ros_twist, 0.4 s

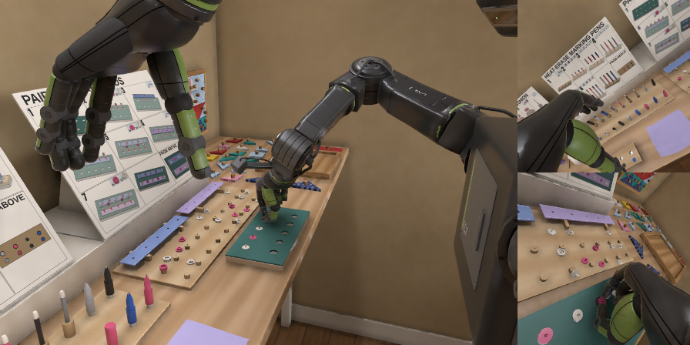R 471 -222 18, 0 0 -100, 59 -81 0, 3, tips 18 34 106, 18 59 107, 7 44 65, -10 42 57, -22 41 52. L 424 285 326, 0 0 -100, -100 0 0, 96, tips 15 12 123, 21 -106 124, 4 -106 125, -13 -107 122, -28 -104 102. Base. Camera 214 566 435, 31 -89 -34, -94 -33 0

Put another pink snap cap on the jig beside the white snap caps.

right_twist: {linear: {x: 0.003, y: -0.001, z: -0.006}, angular: {x: 0.00, y: 0.00, z: 0.00}}
right_gripper: {position: 0.000}
right_thumb: {thumb_x: 0.000, thumb_y: 0.000, thumb_z: 0.000}
right_index: {index_x: 0.000, index_y: 0.000, index_z: 0.000}
right_middle: {middle_x: 0.000, middle_y: 0.000, middle_z: 0.000}
right_ring: {ring_x: 0.000, ring_y: 0.000, ring_z: 0.000}
right_little: {little_x: 0.000, little_y: 0.000, little_z: 0.000}
left_twist: {linear: {x: 0.000, y: -0.001, z: 0.000}, angular: {x: 0.00, y: 0.00, z: 0.00}}
left_gripper: {position: 0.096}
left_thumb: {thumb_x: 0.000, thumb_y: 0.000, thumb_z: 0.000}
left_index: {index_x: 0.000, index_y: 0.000, index_z: 0.000}
left_middle: {middle_x: 0.000, middle_y: 0.000, middle_z: 0.000}
left_ring: {ring_x: 0.000, ring_y: 0.000, ring_z: 0.000}
left_little: {little_x: 0.000, little_y: 0.000, little_z: 0.000}
cmd_vel: {linear: {x: 0.000, y: 0.000}, angular: {z: 0.000}}
